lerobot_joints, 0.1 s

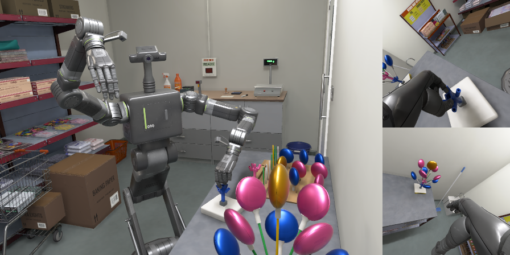R joints 126 40 -74 62 -98 103 -160, 518 -322 1408, -1 0 -100, 100 0 -1, 96, tips 15 -12 123, 21 106 124, 4 106 125, -13 107 122, -28 104 102. L joints 68 47 -77 100 89 -54 -24, 463 127 934, 0 0 -100, -34 94 0, 7, tips 16 -31 124, 16 -62 125, 7 -45 62, -11 -43 56, -22 -42 51. Torso joints 346. Base. Camera 1467 -534 1547, -85 44 -28, 47 88 -6
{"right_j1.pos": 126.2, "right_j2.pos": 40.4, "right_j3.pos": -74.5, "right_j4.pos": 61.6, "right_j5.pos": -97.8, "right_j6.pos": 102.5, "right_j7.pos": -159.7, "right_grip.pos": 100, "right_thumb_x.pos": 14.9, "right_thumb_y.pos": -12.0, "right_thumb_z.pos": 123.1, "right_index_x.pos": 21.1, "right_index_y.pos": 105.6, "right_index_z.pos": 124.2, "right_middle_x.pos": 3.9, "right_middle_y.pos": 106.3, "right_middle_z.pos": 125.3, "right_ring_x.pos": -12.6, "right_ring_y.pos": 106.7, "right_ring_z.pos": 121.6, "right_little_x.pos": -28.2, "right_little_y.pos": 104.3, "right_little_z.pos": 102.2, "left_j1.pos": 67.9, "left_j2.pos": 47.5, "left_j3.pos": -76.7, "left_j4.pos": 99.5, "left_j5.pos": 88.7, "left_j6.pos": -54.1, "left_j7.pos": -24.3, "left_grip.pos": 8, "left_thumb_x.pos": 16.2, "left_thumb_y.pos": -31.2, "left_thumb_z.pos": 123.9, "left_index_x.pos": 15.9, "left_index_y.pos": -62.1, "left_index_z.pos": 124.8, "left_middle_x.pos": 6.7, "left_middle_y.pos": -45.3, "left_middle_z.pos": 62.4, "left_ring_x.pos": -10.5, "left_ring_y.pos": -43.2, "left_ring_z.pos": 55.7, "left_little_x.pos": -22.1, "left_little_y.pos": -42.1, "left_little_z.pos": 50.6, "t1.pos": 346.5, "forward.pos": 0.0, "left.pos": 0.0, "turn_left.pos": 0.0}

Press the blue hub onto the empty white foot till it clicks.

{"right_j1.pos": 126.1, "right_j2.pos": 40.3, "right_j3.pos": -74.5, "right_j4.pos": 61.4, "right_j5.pos": -97.8, "right_j6.pos": 102.4, "right_j7.pos": -159.8, "right_grip.pos": 100, "right_thumb_x.pos": 14.9, "right_thumb_y.pos": -12.0, "right_thumb_z.pos": 123.1, "right_index_x.pos": 21.1, "right_index_y.pos": 105.6, "right_index_z.pos": 124.2, "right_middle_x.pos": 3.9, "right_middle_y.pos": 106.3, "right_middle_z.pos": 125.3, "right_ring_x.pos": -12.6, "right_ring_y.pos": 106.7, "right_ring_z.pos": 121.6, "right_little_x.pos": -28.2, "right_little_y.pos": 104.3, "right_little_z.pos": 102.2, "left_j1.pos": 67.3, "left_j2.pos": 47.1, "left_j3.pos": -76.8, "left_j4.pos": 98.8, "left_j5.pos": 88.6, "left_j6.pos": -53.6, "left_j7.pos": -24.8, "left_grip.pos": 0, "left_thumb_x.pos": 18.2, "left_thumb_y.pos": -53.3, "left_thumb_z.pos": 115.8, "left_index_x.pos": 19.5, "left_index_y.pos": -41.1, "left_index_z.pos": 116.2, "left_middle_x.pos": 6.7, "left_middle_y.pos": -45.4, "left_middle_z.pos": 62.4, "left_ring_x.pos": -10.7, "left_ring_y.pos": -43.5, "left_ring_z.pos": 55.6, "left_little_x.pos": -21.7, "left_little_y.pos": -42.1, "left_little_z.pos": 50.5, "t1.pos": 346.4, "forward.pos": 0.0, "left.pos": 0.1, "turn_left.pos": 0.0}
